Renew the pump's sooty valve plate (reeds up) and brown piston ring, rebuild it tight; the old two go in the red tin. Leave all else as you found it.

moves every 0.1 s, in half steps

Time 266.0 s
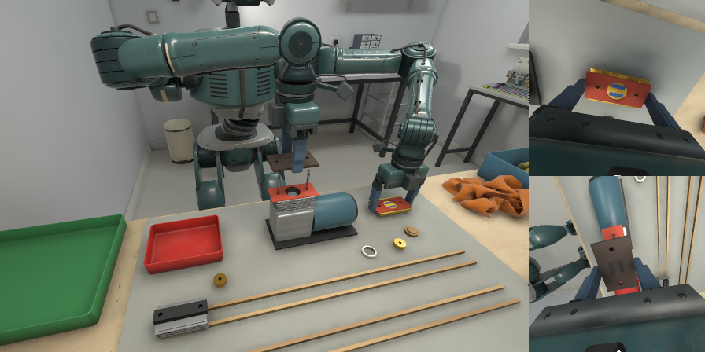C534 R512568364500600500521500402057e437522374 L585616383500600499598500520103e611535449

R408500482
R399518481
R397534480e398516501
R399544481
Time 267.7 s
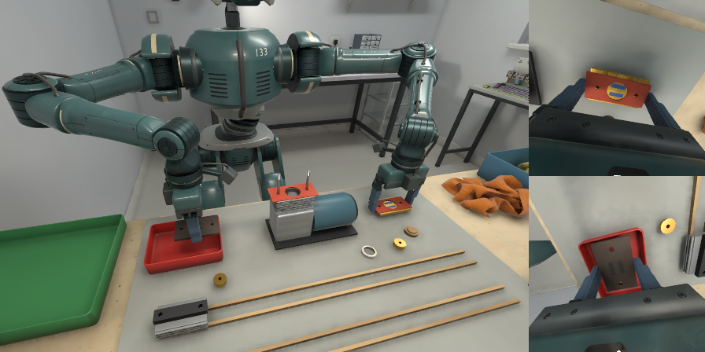C534 R462605355500600500521500402057e391541378 L585616383500600499598500520103e611535449

hold
hold
L501504502502500499510
hold
hold
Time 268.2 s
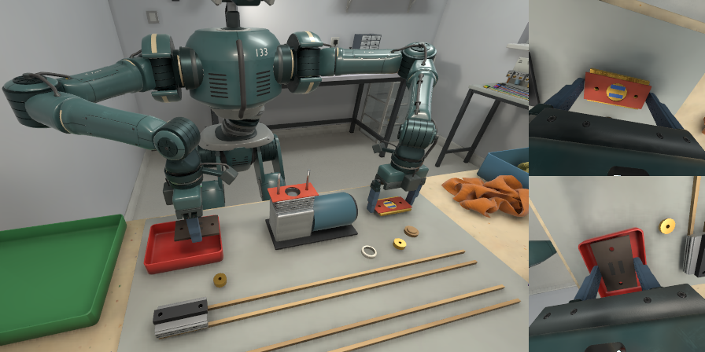C534 R462605355500600500521500402057e391541378 L585616383500600500598500520110e611535449

hold
R492498501 L500492500
R480498499 L500482500
R460500495 L497464499500506500500
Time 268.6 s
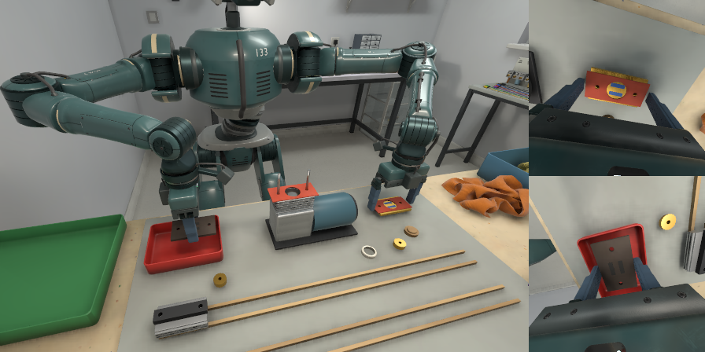C534 R460605355500600500521500402057e389541379 L585614383500600500598500520110e611534449

R440504494 L496444495500514500500
R440516494 L495430487500522500460e499476503
R458530496 L491424482501528502460e493468494
R480542499 L489424476501534502460e491470488
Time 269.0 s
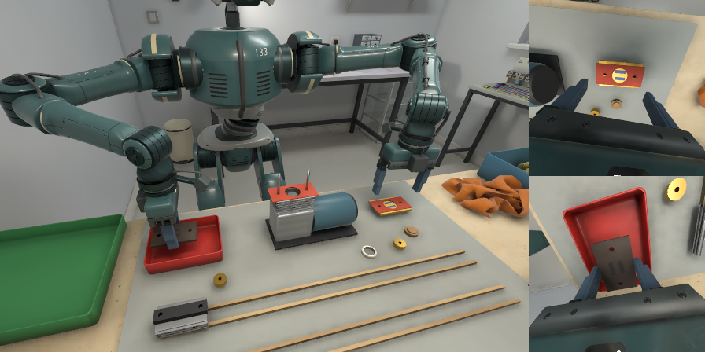C534 R450608354500600500521500402057e381542384 L583601381500600500600500505099e611530449

R493548498 L488424474500534500460
R499540498 L488424474500534500465
R500530500e504508499 L488426473500534500500
R500520500e502504499 L488426473500534500500
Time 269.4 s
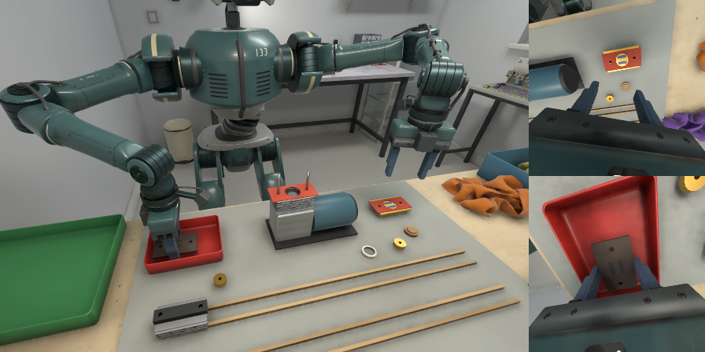C534 R449617353500600500521500402057e381546384 L581583375500600500597500477058e608524446

R500514500e500502500 L487426471500534500500
R501510502e500504500 L491440476500530500500
Re500502500 L493454481500522500500
L496474489500512500500
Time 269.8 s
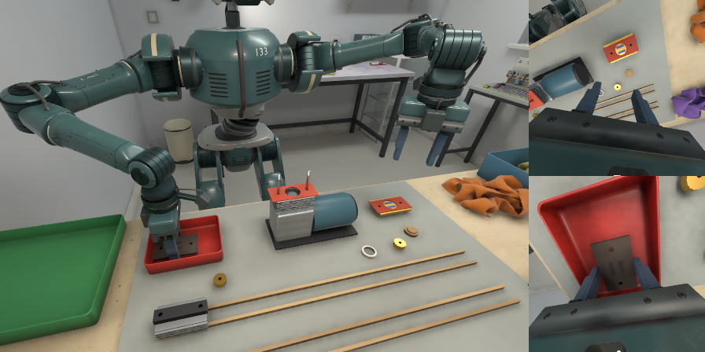C534 R449618353500600499521499402057e382546384 L579571370500600500591500458055e605519441

hold
hold
hold
hold
R501508502502500499510
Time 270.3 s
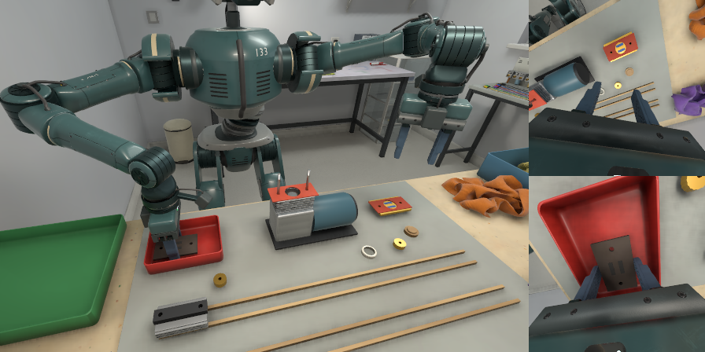C534 R449618353499600499521499402058e382546384 L579571370500600499591500458055e605519441

R501508502502500499508
hold
hold
R499506503 L499500498502506499500
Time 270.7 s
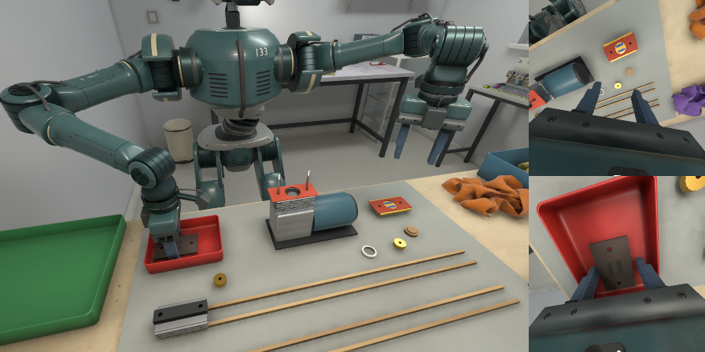C534 R449618353500600499521499402066e382546384 L579571370500600500590500457055e605519441

R499494503 L499500498502536499500
R499478503 L499500498500566500500
R501448502 L500500500501582502500
R505424502499500498511 L501500502501584502500e501502502
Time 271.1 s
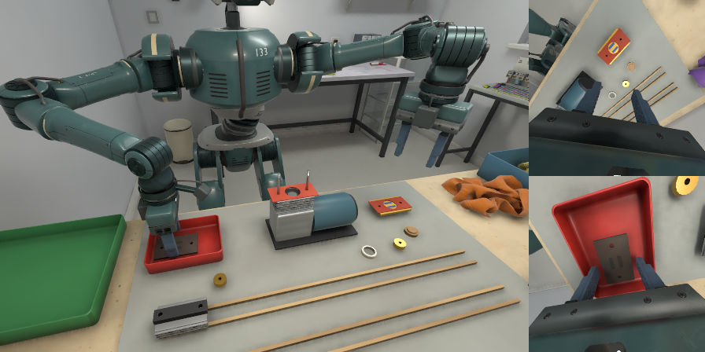C534 R449611354500600500521500402065e381544384 L579571370500600500561500421055e605520440

R518414504 L501500502500584500500
R536412506 L500498500500580500500
R557416511e540456477 L500502500500552500500
R573424514e555456471
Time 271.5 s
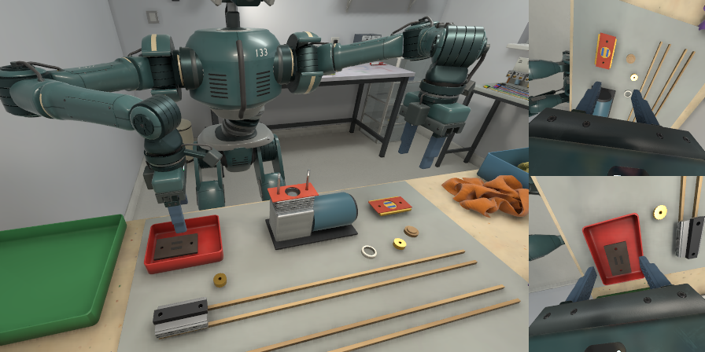C534 R458593355500600499520499402076e385536382 L579571370500600500520500402055e605521440

R584432514e571464468
R588440514
R593444515502500499500
R594448517
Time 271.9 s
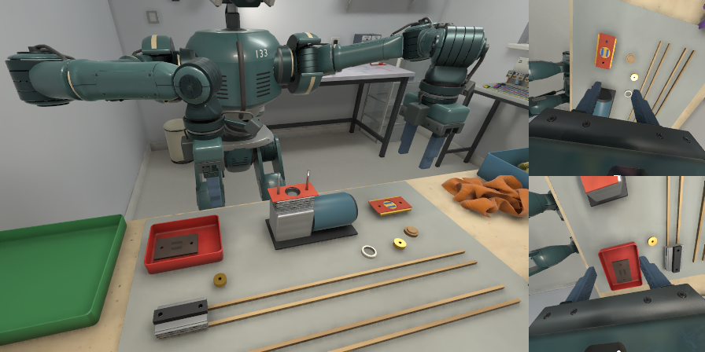C534 R477581358500600500520500402076e400529375 L579571370500600500520500402055e605521440

R595452516
R597456515 L500500500
R600460517
R600462517
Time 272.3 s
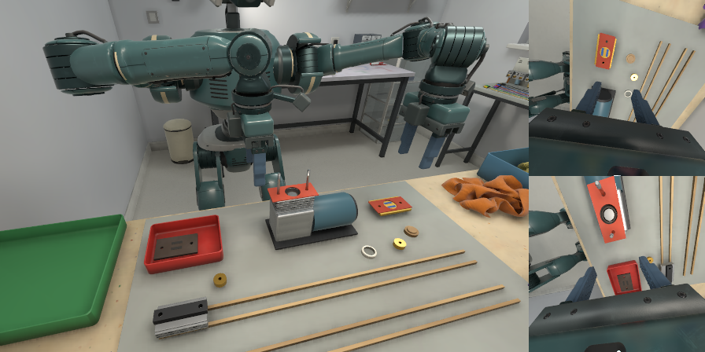C534 R495572361500600500520500402076e420524373 L579571370500600500520500402055e605521440

R597470515
R590480514
R566494512
R539506507
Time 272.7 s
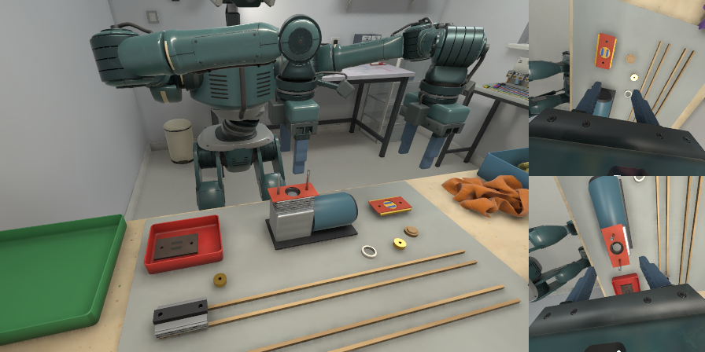C534 R514568365500600500520500402076e438521374 L579571370500600500520500402055e605521440

R515508501
hold
R500500500
hold
R500500500
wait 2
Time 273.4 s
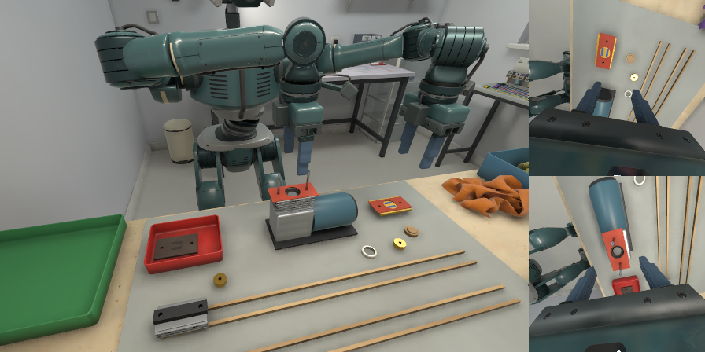C534 R515569365500600500520500402076e440522375 L579571370500600500520500402055e605521440

R500514500
R500532500501498502500
R500554500
R502568499
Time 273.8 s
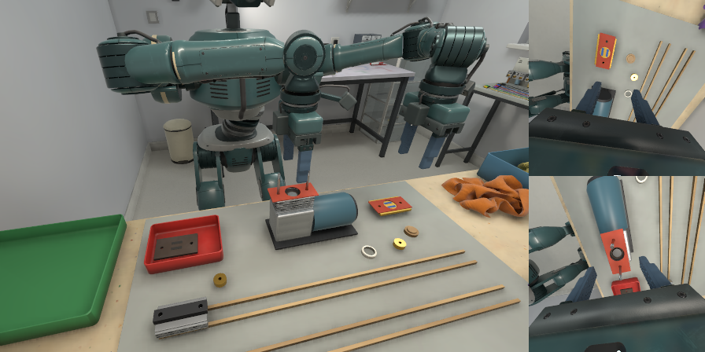C534 R515573365499600500521500402076e440525374 L579571370500600500520500402055e605521440

R499574498
R499572498
R500558500
R500542500
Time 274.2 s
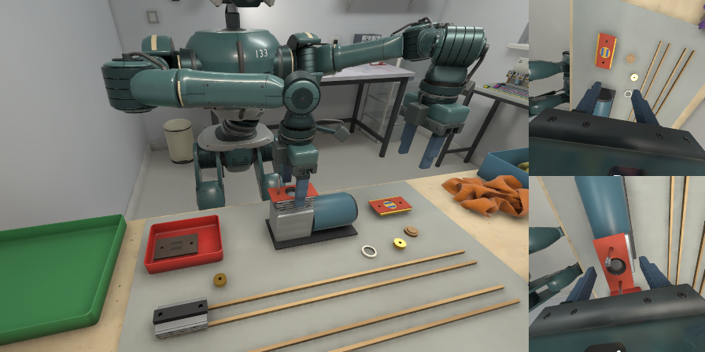C534 R515588365499600500521500402076e440532373 L579571370500600500520500402055e605521440

R500526500
R500518500
R500510500
hold
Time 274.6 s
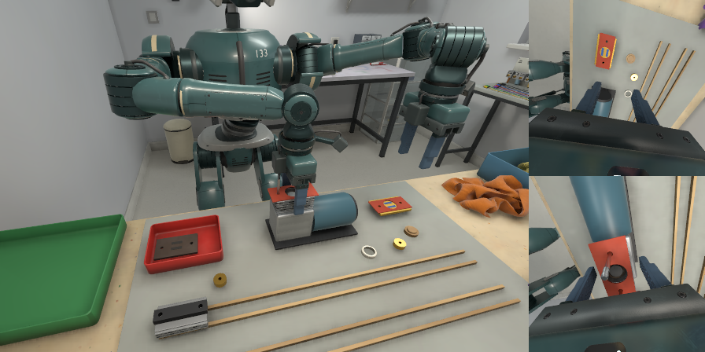C534 R515594365500600500521500402076e440535372 L579571370500600500520500402055e605521440

hold
R500500500500500500460
R500500500500500500460
R500500500500500500461
